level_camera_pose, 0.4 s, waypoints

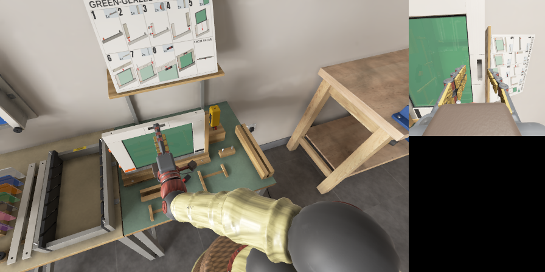R -167 576 463, -33 0 94, 0 -100 0, 56. Base. Head -19 52. Camera 871, 0 78 62, 100 0 0
R458644366467500594500400500056 B500500500 E500500

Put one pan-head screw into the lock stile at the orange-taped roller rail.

R468646360467507594506401509056
